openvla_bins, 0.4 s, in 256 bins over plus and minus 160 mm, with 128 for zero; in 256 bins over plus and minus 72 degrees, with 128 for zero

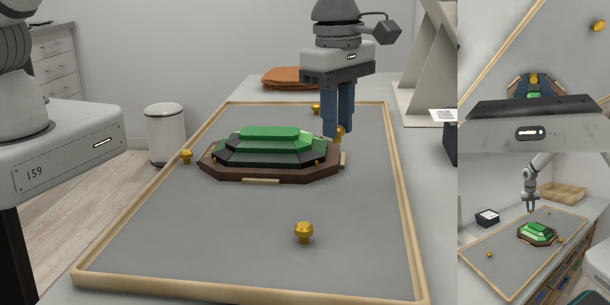R 163 -39 723, 7 93 35, -80 26 -54, 22. Camera 340, -7 -93 -35

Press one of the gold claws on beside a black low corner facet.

113 144 156 129 134 131 1
